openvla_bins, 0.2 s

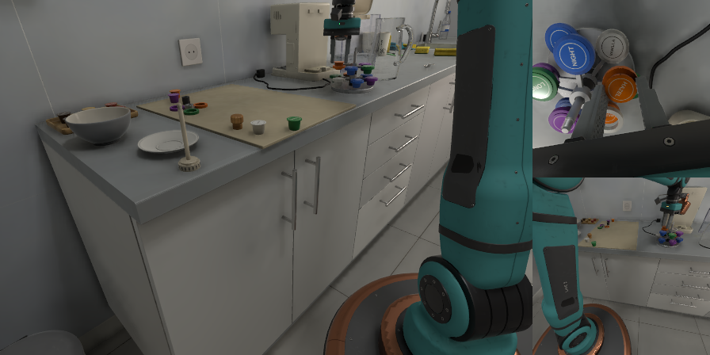R 243 -393 1006, 3 88 47, -98 -7 21, 33. Camera 1085, -3 -88 -47

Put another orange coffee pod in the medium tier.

128 129 128 127 128 128 111
